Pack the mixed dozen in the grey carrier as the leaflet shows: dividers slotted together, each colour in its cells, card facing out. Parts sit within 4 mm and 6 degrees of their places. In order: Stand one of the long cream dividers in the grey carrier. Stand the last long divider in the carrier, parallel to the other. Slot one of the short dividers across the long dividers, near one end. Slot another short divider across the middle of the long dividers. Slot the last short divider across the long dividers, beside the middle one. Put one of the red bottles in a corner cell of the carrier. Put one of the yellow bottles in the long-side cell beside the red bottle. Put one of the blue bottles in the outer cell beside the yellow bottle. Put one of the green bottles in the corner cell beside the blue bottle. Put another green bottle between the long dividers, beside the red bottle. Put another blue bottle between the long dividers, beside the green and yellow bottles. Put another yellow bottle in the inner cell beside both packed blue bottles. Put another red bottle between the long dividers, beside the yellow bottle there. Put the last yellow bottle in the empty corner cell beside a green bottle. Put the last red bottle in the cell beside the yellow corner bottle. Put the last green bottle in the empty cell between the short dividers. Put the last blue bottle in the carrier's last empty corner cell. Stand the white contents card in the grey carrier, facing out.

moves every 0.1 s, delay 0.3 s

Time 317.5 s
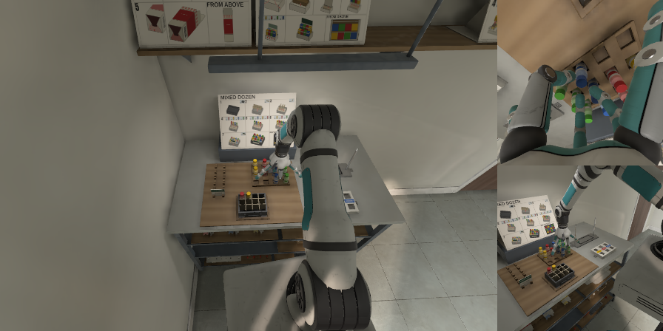C550 R539717417500600500495500600034t500475646i612464629m515520647r485520646l388464629e541582345

R500510500t500504500m498497499r502497500
R500509500t500505500m497496500r503496500
R501505499t500505500
R501502499t500505500m497496500r503496500
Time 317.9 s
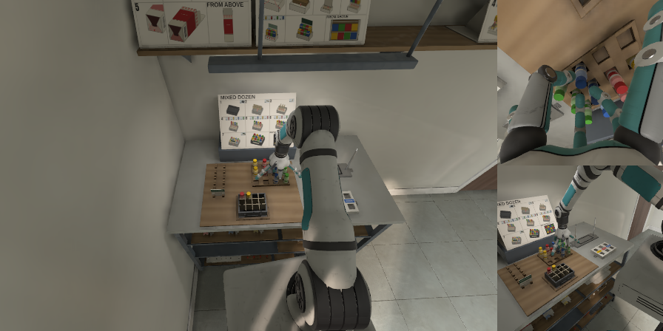C550 R539720417500600500495500600032t500476646i612464629m514519646r486520646l388464629e540583346

Rt500505500m497496500r503496500
Rt500505500m497496500r503496500
Rt500505500r503496500
R500498499t500501499m499499499r501499499
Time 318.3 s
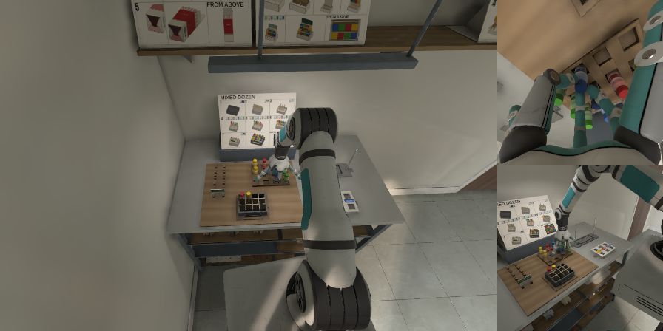C550 R539722417500600500495500600020t500483647i612464629m511515647r489515647l388464629e540585347

R500492498t500504497i499500501m497496497r502497497
R500484498t500507495i495501504m495493495r504495496l502500502
R498474497t500510495i494502505m495492495r505494496l504501504
R494467493i494502505m495493496l506502505
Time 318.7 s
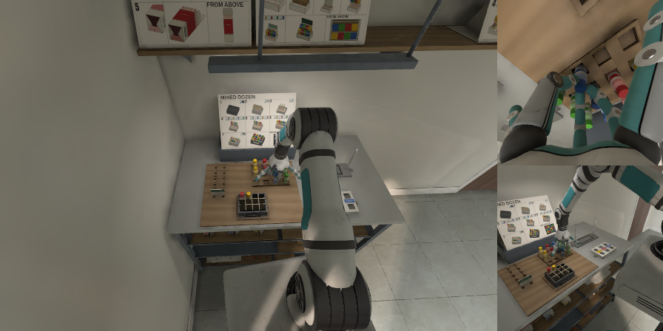C550 R539720417500600500495500600018t500484647i612464630m510514647r490514647l388464629e540584346

R485470483t500508496i494502505l506502505
R476477474i494502505l506502505
R470483469i494502504r504494497l506502505
R467487466i494502504l506502504
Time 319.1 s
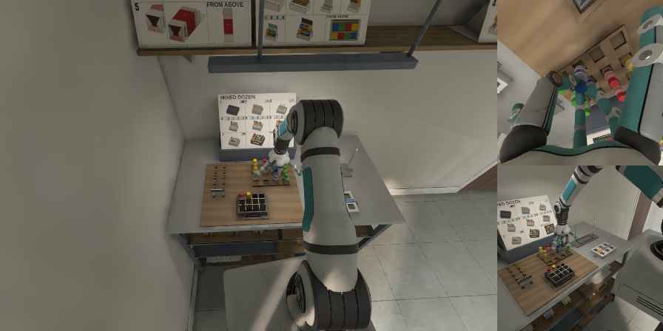C550 R535708413500600500495500600016t500485646i606466635m510514647r491513646l393465634e539573341

R466490465i493502504l506502504
R466493465i493502504l507502504
R470500469i493502504l507502504
R476505474i493502503l507502504
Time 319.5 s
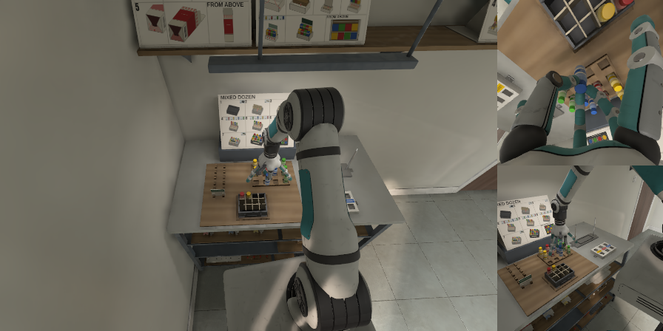C550 R521702399500600500495500600016t500485646i598468640m510514647r490513646l400468639e532563332

R485510483l506502503
R494512492
R499508497
hold
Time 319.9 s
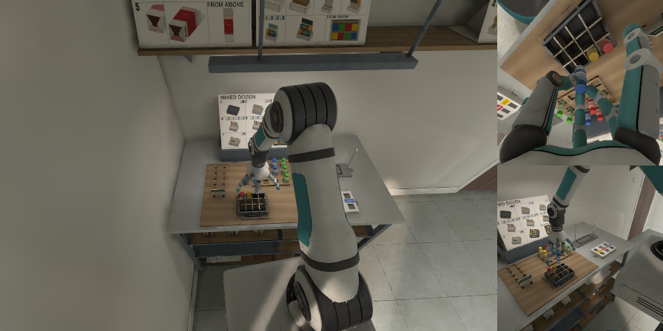C550 R510704388501600500495500600016t500485646i590471644m510514647r490513646l408470644e526560329

hold
hold
R502500499501500501500
R502503500501500502500
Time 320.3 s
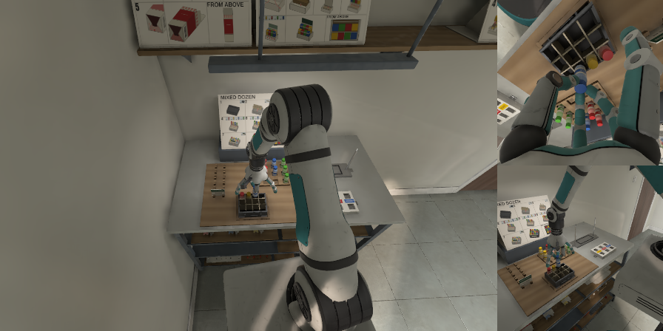C550 R509707388500600500495500600016t500485646i589471645m510514647r490513646l410471644e525561330

R502506499
R501510499500500501500
R501517499
R501522499
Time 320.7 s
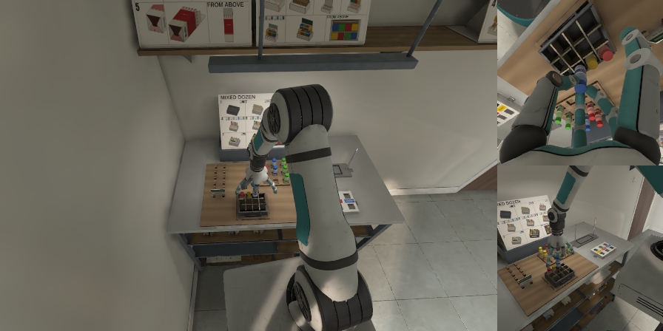C550 R510708388499600501495499600016t500485646i589471645m510514647r490513646l410471644e525562330

R501521500
R501517500t500506497m497494497r504496497l501500501
R502511499t500502499m499498499r501499499l501500500
R502505499t500499500m500501500r499500500l500500499
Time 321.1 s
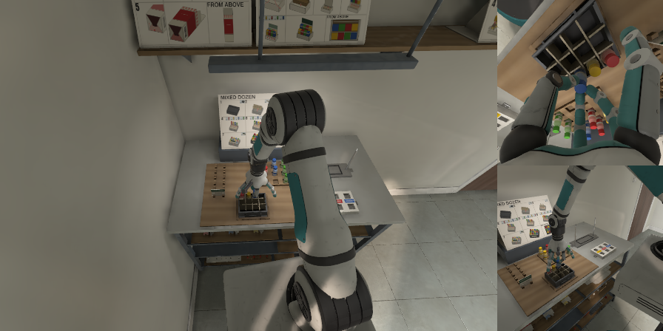C550 R509717388498600500495500600016t500485646i589471645m510514647r490513646l410471644e524568335

R501501499m500501500r499501500l499500500
Rt500499500m500501500l499500500
Rm501501500r499501500
Rt500497500i503499499m502502500r498503500l498499499
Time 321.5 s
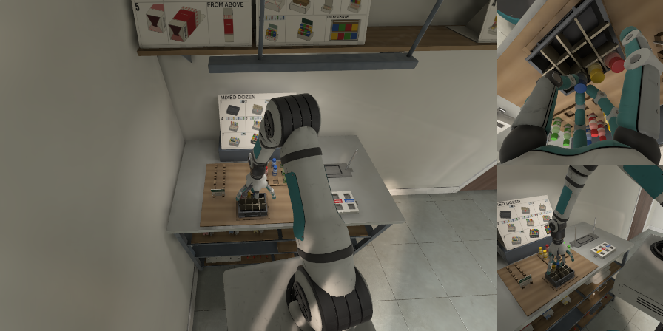C550 R510721388498600500495499600019t500483647i589471645m510515647r490514647l410471644e524570337

Rt500496500m502502500
Ri508497496l492497496
R501496499i513496493l487496492
R502488500i513496492l487496492
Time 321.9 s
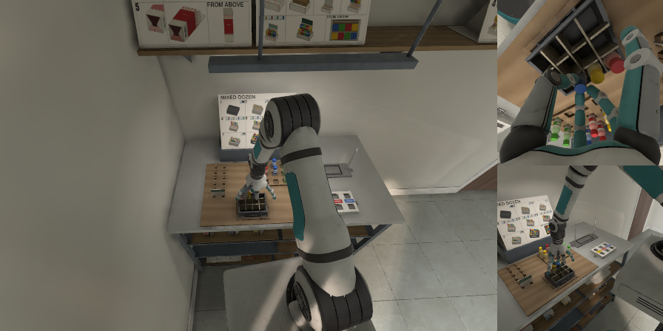C550 R510721388498600500495499600024t500480647i591470644m512517647r488516646l408470644e524570337

R505481502t500498500i513496491m501502500r499502500l488496491
R513477506t500496500i509497493m502503500r498503500l491497493
R523478514t500497500i507498494
R534484522i504499496
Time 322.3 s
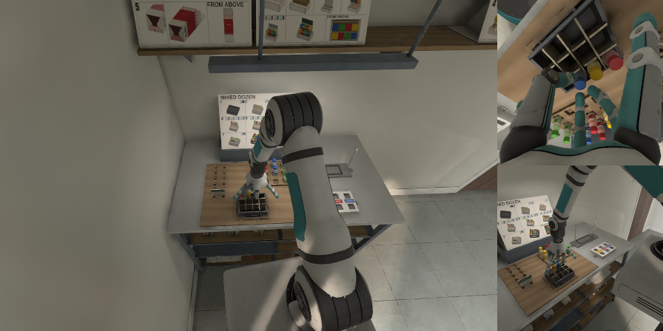C550 R510716388498600501495499600027t500478647i605466636m513518647r487517646l393465635e525567335

R542491528500500499500l496499496
R546496530i503499497
R546499530i502499498
R545502530500500499500l497499497
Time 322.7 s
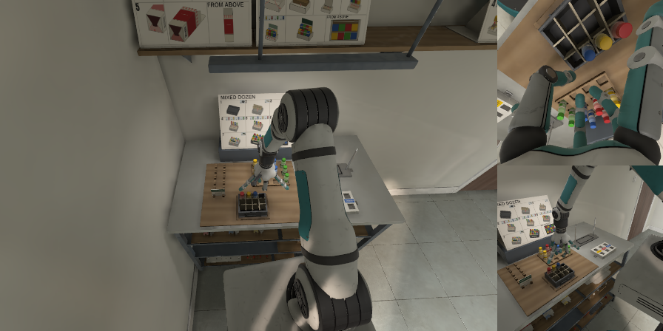C550 R524709398498600500495499600033t500475647i610464632m514520647r486520646l390464631e533566335

R543505529i503499497l497499497
R540510526l496499496
R532514520l497499497
R519516512i503499497
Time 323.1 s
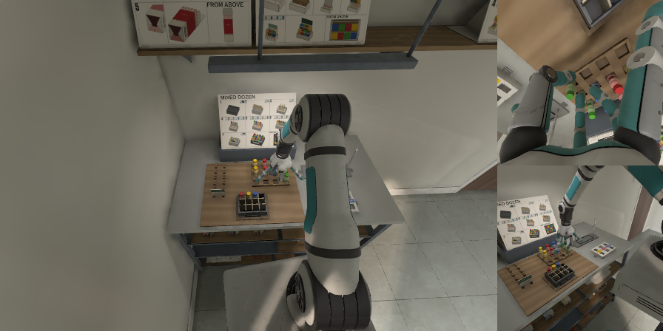C550 R543710411499600500495500600033t500475647i610464632m514520647r486520647l389464631e543574341

R508513505
R503506501
hold
hold
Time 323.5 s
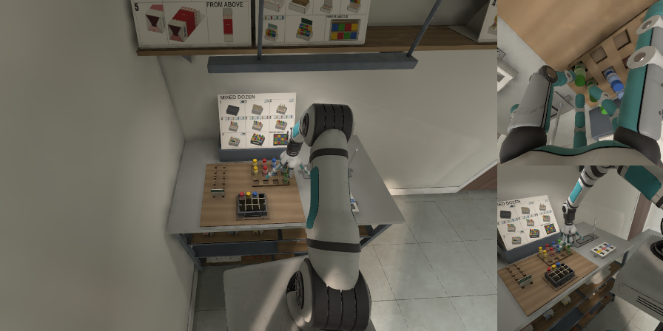C550 R552717417499600500495500600033t500475647i611464631m514520647r486520647l389464631e548582345

hold
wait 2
R499499499
hold
hold
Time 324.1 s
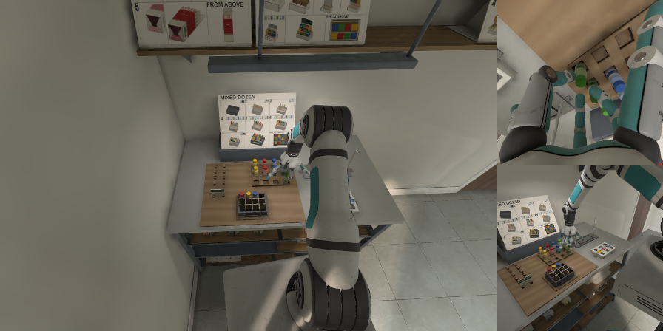C550 R553718418500600500495500600033t500475647i611464631m514520647r486520647l389464631e548582345

hold
R501505499t500501500m499499500l499500499
R501510499t500504498i501500499m498496498r502497499
R500510499t500502500i502500498m499498500r501499500
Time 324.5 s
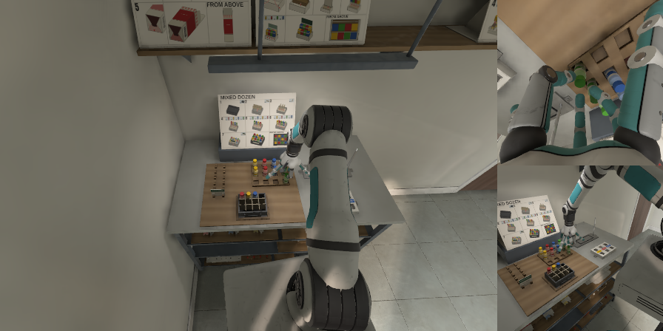C550 R552718418500600500495500600033t500475647i611464631m514520647r486520647l389464630e548582345

R500505499t500504500m497496500r503497500l498499498
R500501499500500499500t500503501r502497501
Rt500504500m497496500r503496500
Rt500505500m497495500r503496500
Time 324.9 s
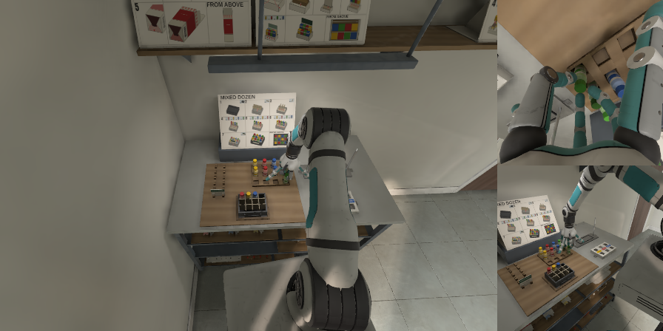C550 R552721417500600500495500600028t500478646i610465632m513518647r487518646l390464632e548585347

Rt500505500m497495500r503495500
Rt500505500m497495500r503496500
R501493499t500502498m498498498r501498498
R500485499t500505496i501499499m496495496r503496496l501500500
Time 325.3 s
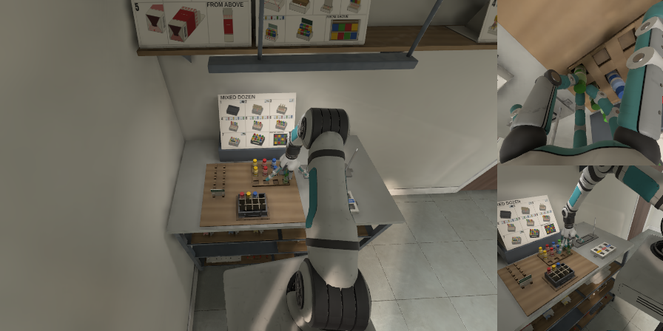C550 R552722417500600500495500600018t500483647i610465632m510513648r490514647l388464630e547585347

R497475497t500508494i498500502m495493494r505494495l504501503
R493467492t500509495i495501504l507502506
R483469484i493502506l506502505
R471476475t500508496i494502505l504502503
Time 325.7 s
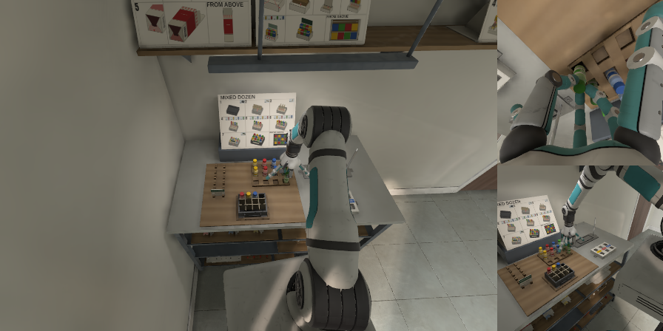C550 R552716417500600500495500600016t500484646i610464632m509512647r490513646l392465633e547581344

R464483469i494502505l503501502
R462486467
R461490466
R461493466
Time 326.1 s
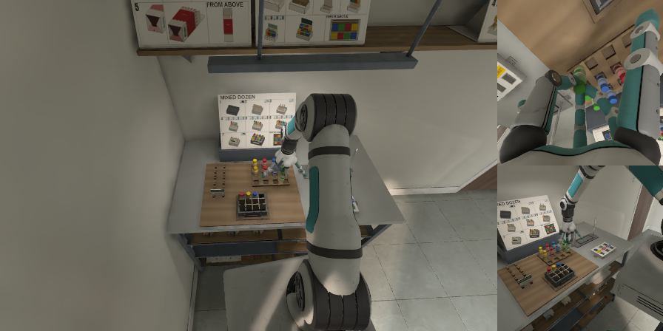C550 R541705408501600501495499600016t500484646i603467638m509512646r490513646l400468640e541568337

R464499468l498499498
R469504472
R480509481
R491512491
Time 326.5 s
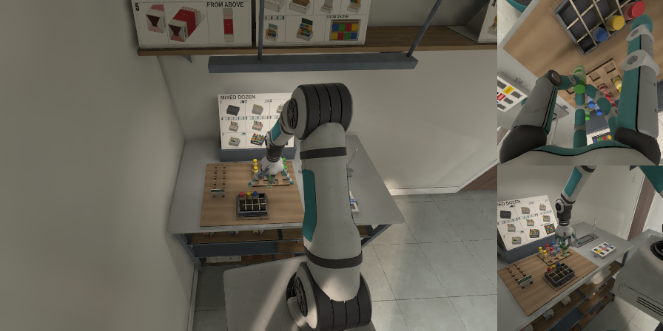C550 R524702393501600501495500600016t500484646i600467640m509512646r490513646l403468642e533560330

R498510497
R500503498500500501500
hold
hold
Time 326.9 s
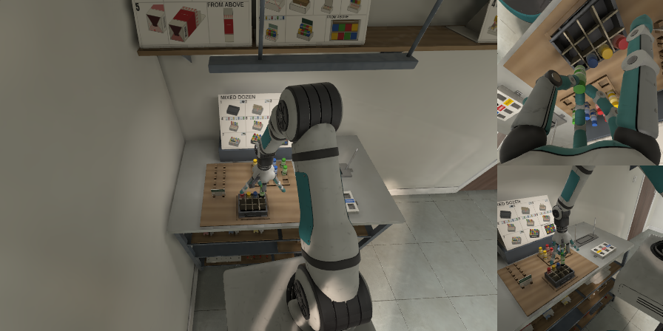C550 R518707388501600500495500600016t500484646i600467640m509512646r490514646l405469643e529561330

hold
hold
R501500500
R502500500
hold
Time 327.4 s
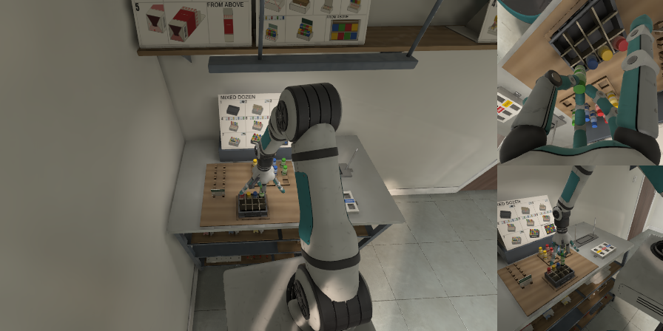C550 R517707388500600500495500600016t500484646i600467640m509512646r490514646l405469643e529561330

hold
R501505500
R501512500499500500500
R501519500
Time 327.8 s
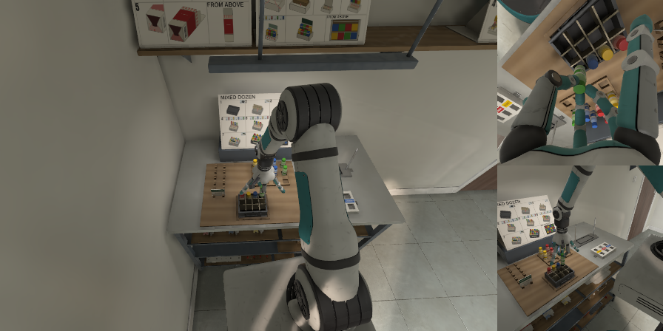C550 R518707388500600500495500600016t500484646i600467640m509512646r490514646l405469643e529561330

R501523499
R501521499
R501517499t500506497m497496497r503495497l496499498
R501511498t500502499m499499499r501498499l499500499
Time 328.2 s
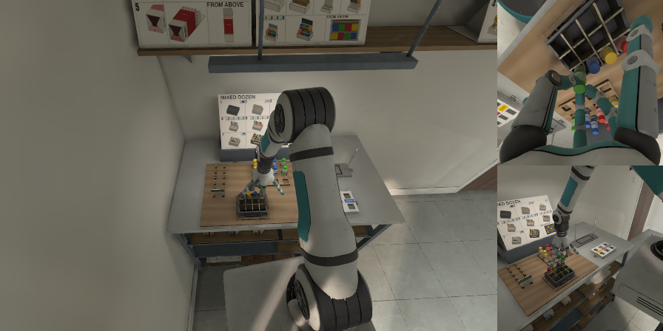C550 R518715388500600499495501600016t500484646i600467640m509512646r490514646l405469643e529567335

R501506498t500499500m500501500r500501500l501500500
Rr500501500
Rt500499500m500501500r499501500l500500501
Rt500499500m501501500r499501500l498500499
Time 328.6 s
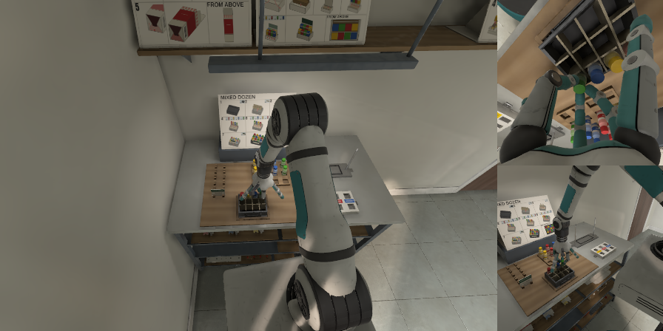C550 R518721388500600499495501600018t500483646i600467640m510513646r490514646l405469643e528570337

Rt500497500i502499498m503503500r498502500l496499498
hold
R501495500i506498496l494498496
R501489500i508497494l492498494
R503482502t500497500i509497493m502503500r498503500l491497493
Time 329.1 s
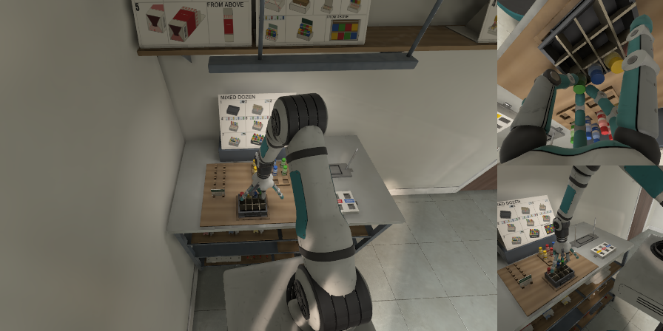C550 R518721388500600499495501600023t500481646i600467640m511515646r488516646l402468641e528570338

R507476507t500496500i507498494m502504500r498503500l494498495
R515477516r498503500
R524485527m501502500l495498496
R529491534i502500498l494498494
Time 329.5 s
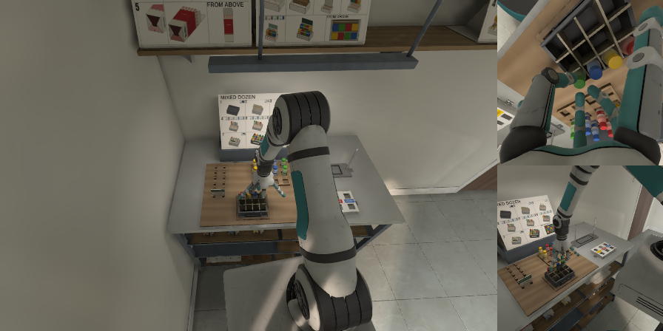C550 R518715389500600499495501600028t500478646i609464633m513518646r487518646l395466636e529566335

R531494537
R532497537
R532499537i503499497
R532502537501500500500
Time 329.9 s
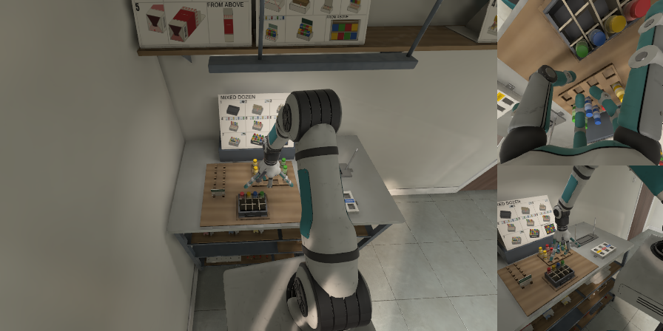C550 R528709402500600499495501600033t500476646i611464631m515520646r485520646l390464631e536569338

R531504537l499500500
R529508534
R525512530
R518514521
